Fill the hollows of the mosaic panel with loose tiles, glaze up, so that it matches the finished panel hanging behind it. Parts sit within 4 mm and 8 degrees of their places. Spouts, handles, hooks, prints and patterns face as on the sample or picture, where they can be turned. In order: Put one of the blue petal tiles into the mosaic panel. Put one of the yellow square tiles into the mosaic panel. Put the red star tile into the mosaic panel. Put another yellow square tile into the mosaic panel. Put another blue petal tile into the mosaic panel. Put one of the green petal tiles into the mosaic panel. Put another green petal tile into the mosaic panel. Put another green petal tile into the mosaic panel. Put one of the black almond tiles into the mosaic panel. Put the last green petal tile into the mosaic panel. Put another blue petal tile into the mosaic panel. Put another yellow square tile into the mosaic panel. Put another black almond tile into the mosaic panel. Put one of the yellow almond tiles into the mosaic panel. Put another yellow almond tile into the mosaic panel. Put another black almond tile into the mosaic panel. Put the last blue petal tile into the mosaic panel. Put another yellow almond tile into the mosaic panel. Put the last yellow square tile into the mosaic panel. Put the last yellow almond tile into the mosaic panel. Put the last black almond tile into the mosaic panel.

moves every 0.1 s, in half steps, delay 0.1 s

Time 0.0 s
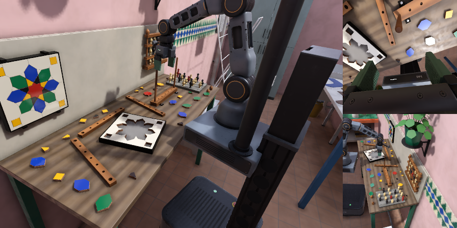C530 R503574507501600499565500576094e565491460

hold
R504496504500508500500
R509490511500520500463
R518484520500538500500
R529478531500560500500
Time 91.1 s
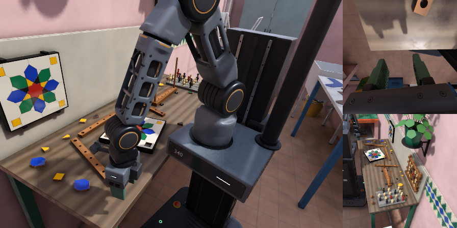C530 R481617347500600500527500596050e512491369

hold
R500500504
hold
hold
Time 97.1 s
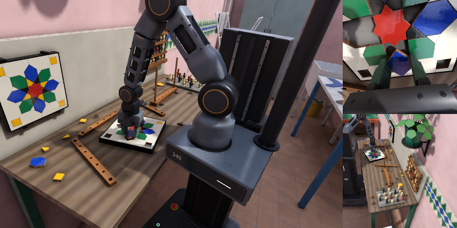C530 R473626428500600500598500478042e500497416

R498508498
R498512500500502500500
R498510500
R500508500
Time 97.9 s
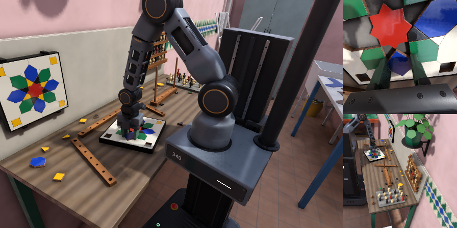C530 R473629428500600500597500477042e498499417

R500500500500500500510
R500500500500500500508
hold
hold
hold
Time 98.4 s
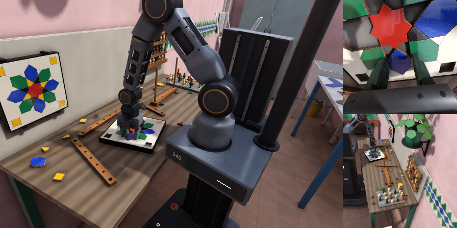C530 R473629428500600500597500477050e498499417

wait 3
R495488493500498500500
R485474483500498500491
R467468461500496500500
R449470439500494500500
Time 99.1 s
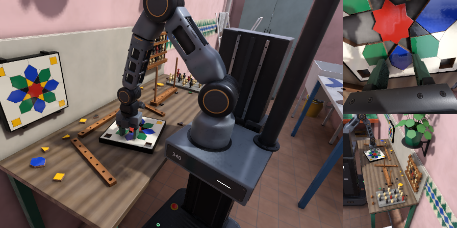C530 R471626427500600500598500478050e499498415

R435478424500492500500
R427486415500490500500
R424494411498490500500
R422498409498490500500
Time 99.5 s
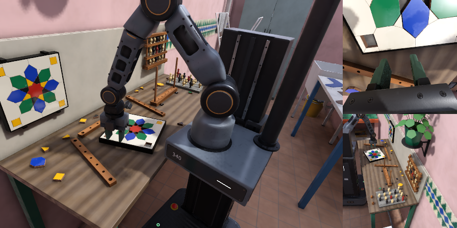C530 R458622411500600500599500484041e497497404

R422500409500490500500
R424502411500490500500
R424506411498490500500
R425510413498490500500
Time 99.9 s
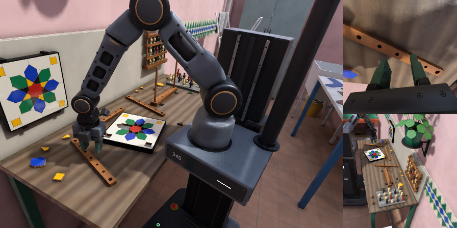C530 R442621392500600501600500491041e490502393

R431518420498490502500
R440524430500492502500
R456522450500494500500
R471514467
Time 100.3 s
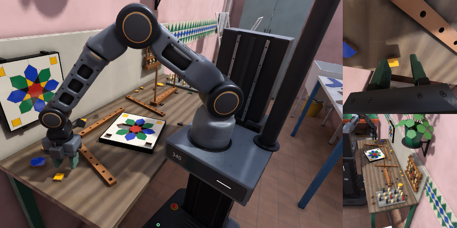C530 R426625373500600501600500499041e482514382

R485506485
hold
hold
hold
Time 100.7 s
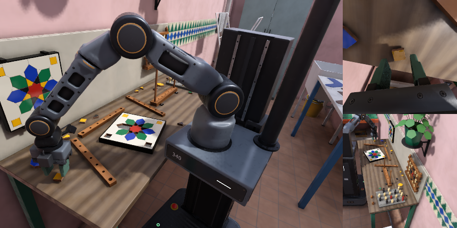C530 R423627370501600500600499500041e481516381

hold
hold
R500500502
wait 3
R500512502
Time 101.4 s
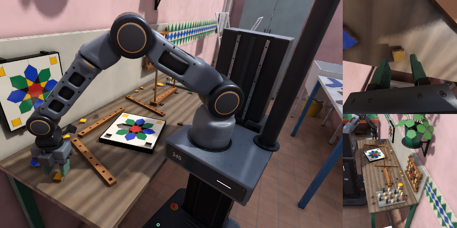C530 R423627370500600500600500499041e481516381

R500524504
R500530504
R500528500500500502460
R500520500
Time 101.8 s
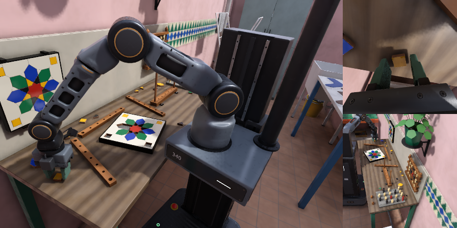C530 R423632371500600500600500499041e479520381

R500510500500500500500
hold
hold
hold
